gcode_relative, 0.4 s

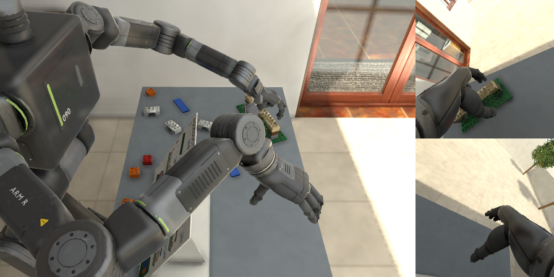R 568 -146 1095, 0 0 -100, 100 0 0, 96, tips 15 -12 123, 21 106 124, 4 106 125, -13 107 122, -28 104 102. L 547 406 868, 0 3 -100, -91 -40 -2, 76, tips 15 -2 124, 24 -91 125, 6 -95 125, -9 -40 66, -21 -39 59. Base. Camera 478 -599 1688, -11 72 -69, 99 15 0

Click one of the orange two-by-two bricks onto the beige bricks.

T1 G91 G1 X-0.4 Y0.1 Z0.2
T2 G91 G1 X-75.2 Y-23.0 Z-24.3 A-0.6 B-0.2 C2.6 S63.5
T2 M100 (thumb) 0.1 -4.8 -0.3
T2 M100 (index) -0.1 0.7 -0.3
T2 M100 (middle) -0.1 3.9 0.0
